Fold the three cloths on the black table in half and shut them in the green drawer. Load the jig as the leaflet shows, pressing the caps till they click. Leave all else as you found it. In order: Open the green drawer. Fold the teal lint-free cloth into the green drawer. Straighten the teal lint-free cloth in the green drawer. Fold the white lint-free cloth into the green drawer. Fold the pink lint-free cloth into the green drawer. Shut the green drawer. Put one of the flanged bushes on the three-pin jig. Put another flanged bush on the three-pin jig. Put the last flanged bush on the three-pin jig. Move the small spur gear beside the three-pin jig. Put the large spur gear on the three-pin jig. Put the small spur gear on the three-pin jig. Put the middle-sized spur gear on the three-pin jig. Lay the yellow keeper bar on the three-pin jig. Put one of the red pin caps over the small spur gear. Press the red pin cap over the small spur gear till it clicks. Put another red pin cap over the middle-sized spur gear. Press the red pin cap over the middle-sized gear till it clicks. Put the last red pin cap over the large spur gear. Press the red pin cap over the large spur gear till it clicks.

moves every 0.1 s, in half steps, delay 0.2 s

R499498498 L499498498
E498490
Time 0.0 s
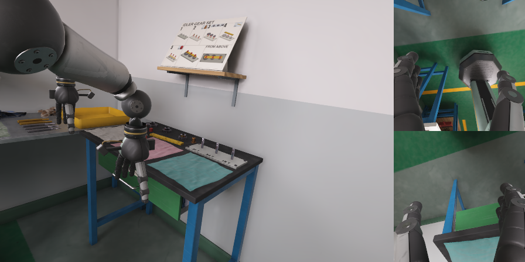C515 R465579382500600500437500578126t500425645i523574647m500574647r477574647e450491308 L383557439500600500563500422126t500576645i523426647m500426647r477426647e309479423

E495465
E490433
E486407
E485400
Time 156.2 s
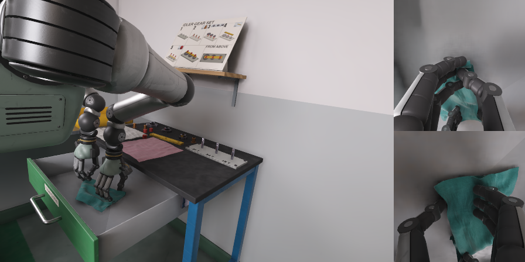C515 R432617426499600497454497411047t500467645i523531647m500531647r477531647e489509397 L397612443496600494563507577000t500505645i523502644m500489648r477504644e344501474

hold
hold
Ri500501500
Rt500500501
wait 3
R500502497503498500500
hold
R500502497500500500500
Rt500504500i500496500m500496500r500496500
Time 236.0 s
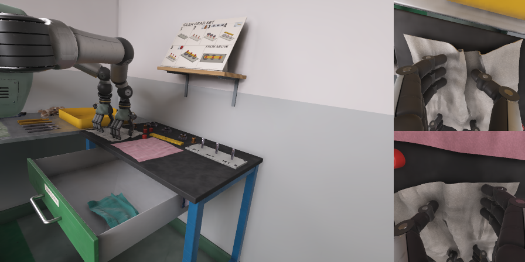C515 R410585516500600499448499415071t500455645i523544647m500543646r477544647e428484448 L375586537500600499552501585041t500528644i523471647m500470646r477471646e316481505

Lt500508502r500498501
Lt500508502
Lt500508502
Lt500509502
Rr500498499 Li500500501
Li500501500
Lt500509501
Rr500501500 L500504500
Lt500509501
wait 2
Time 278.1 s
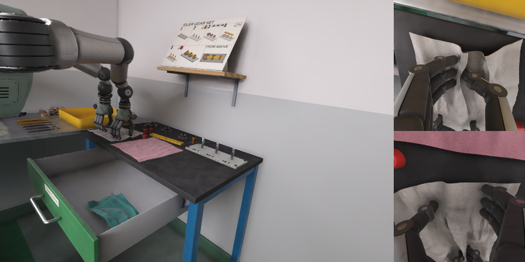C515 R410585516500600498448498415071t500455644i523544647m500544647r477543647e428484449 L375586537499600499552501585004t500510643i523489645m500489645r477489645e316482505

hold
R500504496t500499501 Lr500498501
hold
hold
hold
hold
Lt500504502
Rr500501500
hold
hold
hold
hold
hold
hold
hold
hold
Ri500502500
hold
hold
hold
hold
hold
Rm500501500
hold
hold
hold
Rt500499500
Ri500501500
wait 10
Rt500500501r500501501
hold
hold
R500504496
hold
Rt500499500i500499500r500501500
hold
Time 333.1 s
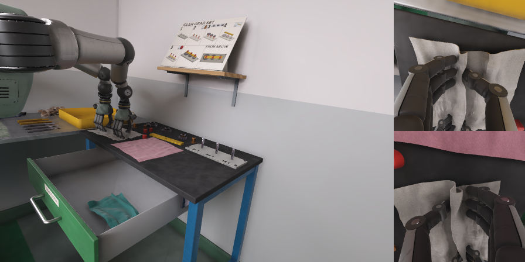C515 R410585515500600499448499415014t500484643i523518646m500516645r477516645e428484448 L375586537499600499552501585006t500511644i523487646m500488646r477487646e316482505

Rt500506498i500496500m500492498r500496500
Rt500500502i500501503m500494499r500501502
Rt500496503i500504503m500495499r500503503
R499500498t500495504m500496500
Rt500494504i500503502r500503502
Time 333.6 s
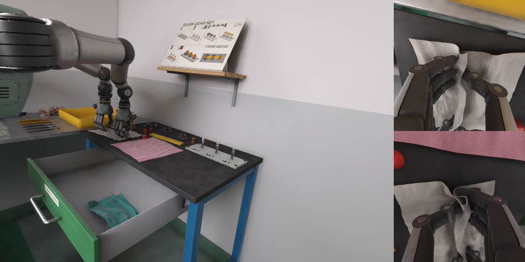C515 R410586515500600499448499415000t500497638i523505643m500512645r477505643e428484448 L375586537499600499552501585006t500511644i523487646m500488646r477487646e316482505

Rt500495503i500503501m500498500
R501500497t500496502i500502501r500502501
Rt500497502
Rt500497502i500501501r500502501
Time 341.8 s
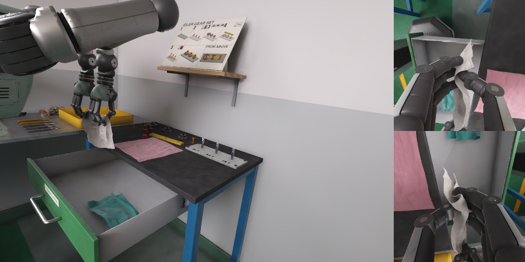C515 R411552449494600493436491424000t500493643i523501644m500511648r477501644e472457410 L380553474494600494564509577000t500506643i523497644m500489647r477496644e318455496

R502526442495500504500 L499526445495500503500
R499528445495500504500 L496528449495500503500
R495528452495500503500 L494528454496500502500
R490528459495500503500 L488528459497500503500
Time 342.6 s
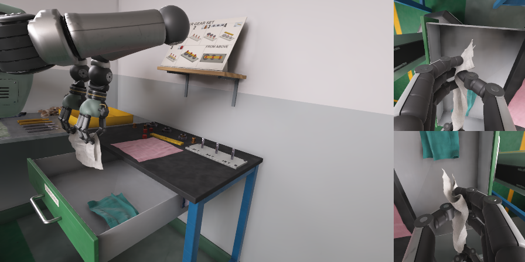C515 R410565425488598486437482425000t500493643i523501644m500511648r477501644e480467404 L379566451488598487563518576000t500506643i523497644m500489647r477496644e331464497

R479546474t500509496e513614514 L481546473495500504500
R481550473497500503500e507586510 L480550476
R482552475495500504500e498552510 L481552478496500502500i500501500
R484554483496500502500e494542511 L485554483496500502500e511552504
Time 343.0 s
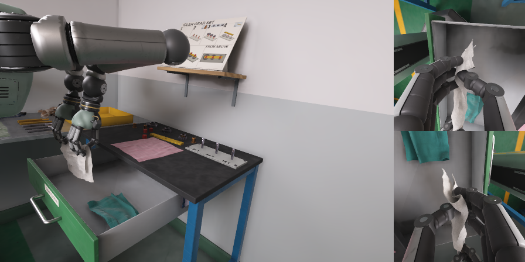C515 R406573419486598483437478425000t500493643i523501644m500511648r477501644e482483408 L375574445487598484562521575000t500506643i523497644m500489647r477496644e334472498

R489556490496500502500i500499500 L490556492496500502500e504556505
R497554499 L499554503t500492496e505546502
R507554510 L509552511498500501500e510540498
R514552516m500488496 L515552517
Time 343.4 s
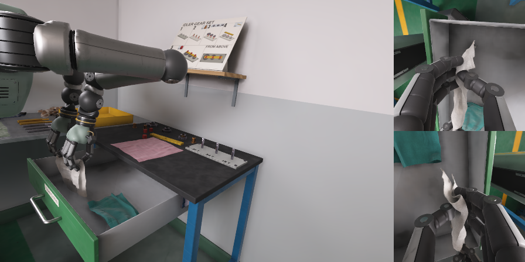C515 R403587414484597480438474426000t500494643i523501644m500511648r477501644e481494410 L372588441484597481562525575000t500506643i523497644m500489647r477497644e337483499

R519548522 L518548520
R521544528r500498500 L521542526
R524540533 L526538532
R527536536 L529536535
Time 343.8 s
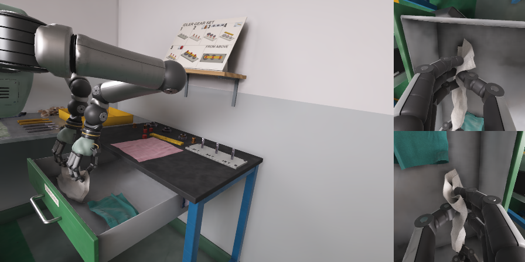C515 R406599418484597480438474426000t500494643i523501644m500511648r477501644e481502409 L375600444483596480562526574000t500506643i523497644m500489647r477497644e339491498

R530532537t500510495i500499499 L529534535
R527528536r500499499 L527528534
R524524533 L526522532
R521518526 L521516526
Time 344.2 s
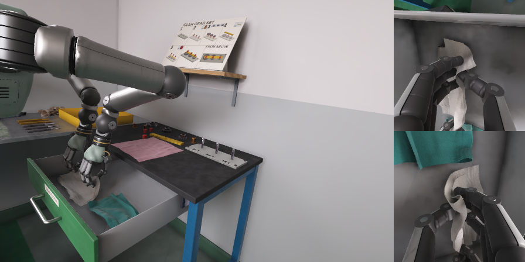C515 R412607425484597480438474426000t500493644i523501644m500511648r477500645e481505408 L380607451483596480562526574000t500506643i523497644m500489647r477497644e342495497

R515512517 L515512517
R507506510 L507506510
L501500502502500499500
hold
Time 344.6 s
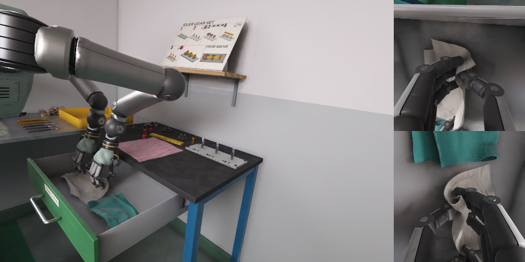C515 R417612432484597480438474426000t500494644i523500644m500511648r477500644e481506408 L386613458483597480562526574000t500506643i523497644m500489647r477497644e344498495

hold
L498498501
hold
L498500501
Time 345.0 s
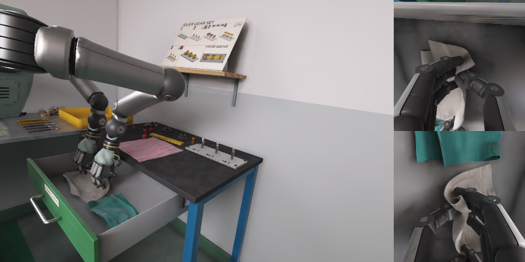C515 R418612432484597480438474426000t500494643i523500644m500511648r477500644e480506408 L387613458483597481562526574000t500506643i523497644m500489647r477497644e345498495

R496498502 L496500502
hold
hold
R497498499
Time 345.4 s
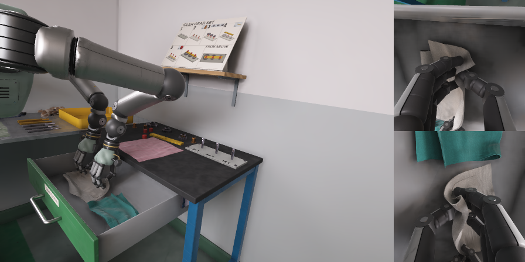C515 R418612433484597480438474426000t500494643i523500644m500511648r477500644e480506409 L386613459483597481562525575000t500506643i523497644m500489647r477497644e344498495

hold
Rt500509496m500489496 Lt500493497
Rt500501498i500507502m500496497r500507501 Lt500501499i500494501m500503498r500494501
Rt500489501i500517503m500506498r500517502 Lt500512501i500485502m500494499r500485502
Rt500482501i500522502m500512498r500522502 Lt500518502i500481502m500489499r500481502
Rt500481502m500513500 Lt500518502m500488500
Rt500488501i500510501m500509501r500510501 Li500491501
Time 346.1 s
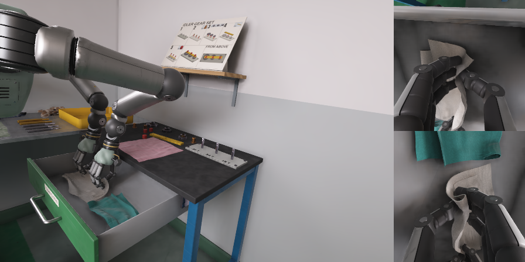C515 R417612433484597480438474426001t500492643i523506645m500511647r477506645e480507409 L386613459483597481562525575001t500507643i523493645m500489646r477492645e344498495

Rm500504500 Lt500506500
Rm500501500 Lt500502500m500499500
Rt500498500i500502500m500502500r500502500 Lt500502500i500497500m500498500r500498500
R500498500502500499500t500495500i500506500m500505500r500506500 L500498500t500506500i500494500m500495500r500495500
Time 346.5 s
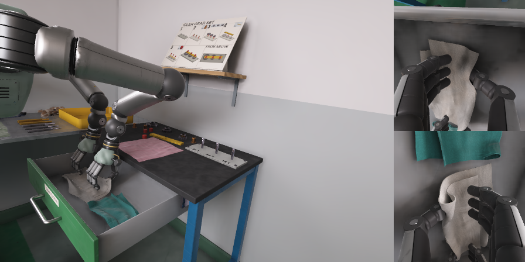C515 R417612433484597480438474426030t500476645i523522647m500523647r477522647e480507409 L386613459483597481562525574030t500524645i523478646m500477646r477477647e344498495

R500498500504500498500t500492500i500509500m500508500r500509500 L500498500503500497500t500509500i500491500m500492500r500491500
R501498502505500497500t500489500i500511500m500511500r500511500 L501498502505500496500t500511500i500489500m500489500r500489500
R501498502506500495500t500488500i500512500m500512500r500512500 L501496502506500495500t500512500i500488500m500488500r500488500
R501498502506500495500t500487500i500512500m500512500r500512500 L501496502506500495500t500513500i500488500m500488500r500488500
R502498504506500495500t500487500i500512500m500512500r500512500 L501496502506500493500t500513500i500488500m500488500r500488500
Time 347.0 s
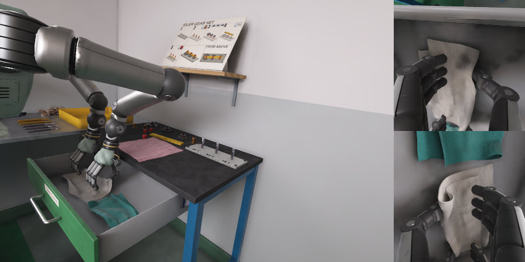C515 R418612433485597482438477425043t500469645i523530647m500530647r477530647e481506408 L387613459485597482562523575044t500531645i523470647m500470647r477470647e344498496

R503498503506500495500t500488500i500511500m500511500r500511500 L501496502506500493500t500512500i500489500m500489500r500489500
R503498501506500495500 L503496501505500496500
R501498502505500496500 L500498500503500497500i500496500
Rt500498500m500501500r500501500 L500498500503500497500t500502500i500499500m500499500r500499500
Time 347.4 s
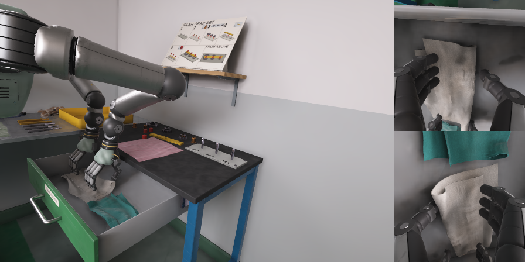C515 R419612434488598487437483424071t500455645i523544647m500544647r477544647e481506408 L387612460489599487563517576071t500545645i523456647m500456647r477456647e343497496

Rt500497500i500502500m500502500r500502500 Lt500503500i500498500m500498500r500498500
Lt500502500
hold
hold
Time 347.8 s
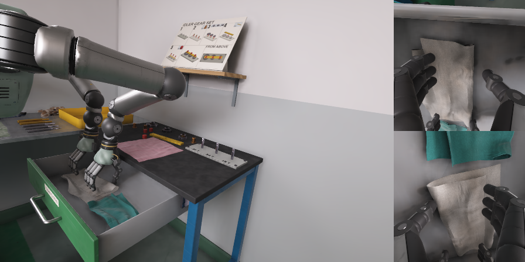C515 R419612434490599489437485424080t500450645i523548647m500548647r477548647e481506408 L388612460491599489563514576080t500550645i523452647m500452647r477452647e343496497

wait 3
L497500497
hold
hold
R497488497501500497500 L497490497
R495478494 L495478494502500499500e500478500
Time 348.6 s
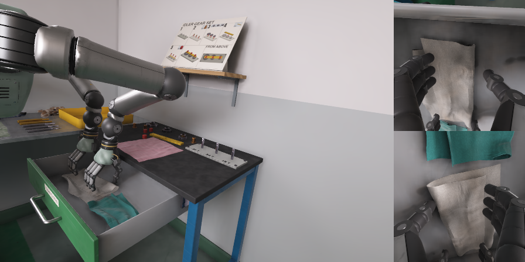C515 R419612434490599489437485424082t500449645i523549647m500549647r477549647e481506408 L388612460491599489563514576082t500551645i523451647m500451647r477451647e343496497

R493466490503500497500 L492466493504500498500e499470503
R492456488 L491456491
R493448490503498497500 L493446490504500498500
R494444492503498497500 L494442492504500498500
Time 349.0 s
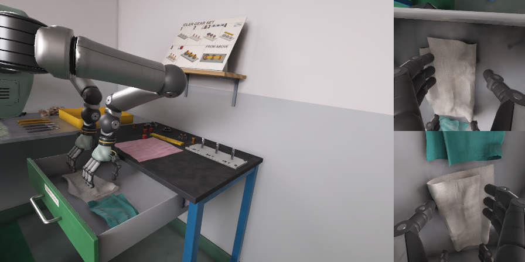C515 R418607433492599490437488424082t500449645i523549647m500549647r477549647e481504408 L387607459492599490563513576082t500551645i523451647m500451647r477451647e342492497

R499440494503500497500e504458498 L497440495504500498500
R505438496503500497500 L503436497
R510434498503500497500e505436491 L507432501504500498500
R513432500e503430488 L513430505503500497500
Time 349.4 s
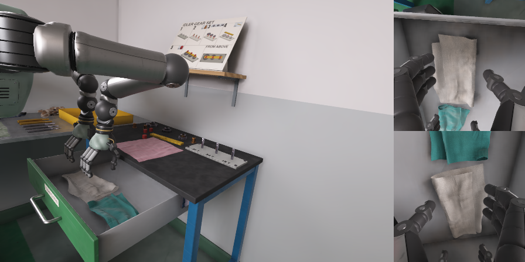C515 R418594432494600493437491423082t500449645i523549647m500549647r477549647e482496407 L387594457493600493564510577082t500551645i523451647m500451647r477451647e340484497

R515436504501500497500e500428487 L515436509503500497500
R517442508503500497500e504436480 L518444511504500498500
R521456512504500498500e504458476 L519458513504500498500
R524472513504500498500 L522472514
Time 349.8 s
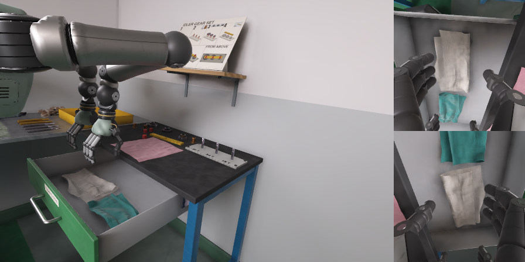C515 R422580432496600495437494423082t500449645i523549647m500549647r477549647e483482405 L390580459496600495564507577082t500551645i523451647m500451647r477451647e338474497

R529480520 L528482522501500497500
R534486526501502497500t500503500i500499500m500499500r500499500 L533488529501502497500t500497500i500502500m500502500r500501500
R539488533t500505500i500496500m500496500r500495500 L540488534504502498500t500495500i500505500m500505500r500505500
R543490535501502497500 L544490539504502498500
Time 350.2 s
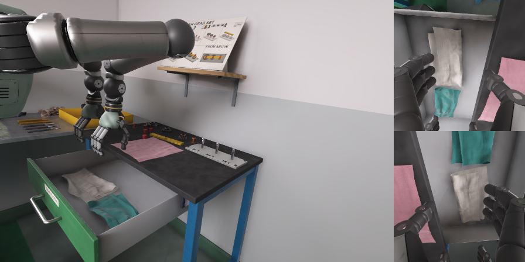C515 R428574436497600497436496423082t500449645i523549647m500549647r477549647e484475399 L396574464497600496564505577082t500551645i523451647m500451647r477451647e339470495

R548490537503502497500i500496500m500496500e497476493 L548492542t500498500i500501500m500501500r500501500
R552492540t500506500r500498500e497470493 L550492545501502497500t500488500i500505500m500505500r500505500
R550492541504502498500t500498500i500500499m500499500e497484495 L549492544503502497500t500501500i500501500m500501500r500501500
R548494542t500501500i500499500m500499500 L548496542t500498500i500503500m500503500r500503500
